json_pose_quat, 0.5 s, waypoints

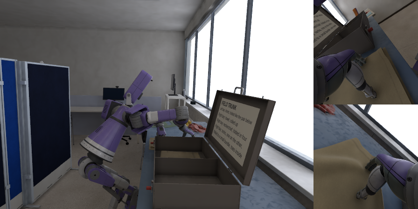R 561 -231 19, 0 0 -100, 91 -41 0, 80, tips 15 -1 124, 21 94 126, 4 94 125, -13 95 121. L 333 -142 20, -1 -5 -100, 33 94 -5, 92, tips 15 9 123, 21 -98 125, 4 -97 125, -13 -98 122. Base. Camera -634 -1438 543, 58 81 -12, 82 -58 3
{"right": {"position": [0.561, -0.231, 0.019], "rotation": [0.002, -0.839, -0.545, 0.000], "gripper": 0.080, "thumb": [0.015, -0.001, 0.124], "index": [0.021, 0.094, 0.126], "middle": [0.004, 0.094, 0.125], "ring": [-0.013, 0.095, 0.121]}, "left": {"position": [0.333, -0.142, 0.020], "rotation": [0.003, -0.168, -0.985, 0.026], "gripper": 0.092, "thumb": [0.015, 0.009, 0.123], "index": [0.021, -0.098, 0.125], "middle": [0.004, -0.097, 0.125], "ring": [-0.013, -0.098, 0.122]}, "base": [0.000, 0.000, 0.000]}

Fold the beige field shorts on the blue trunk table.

{"right": {"position": [0.561, -0.231, 0.018], "rotation": [0.003, -0.839, -0.545, 0.000], "gripper": 0.081, "thumb": [0.015, 0.000, 0.124], "index": [0.021, 0.093, 0.125], "middle": [0.004, 0.095, 0.125], "ring": [-0.013, 0.094, 0.121]}, "left": {"position": [0.331, -0.149, 0.020], "rotation": [0.001, -0.168, -0.985, 0.022], "gripper": 0.096, "thumb": [0.015, 0.013, 0.123], "index": [0.021, -0.106, 0.124], "middle": [0.004, -0.106, 0.125], "ring": [-0.013, -0.104, 0.122]}}
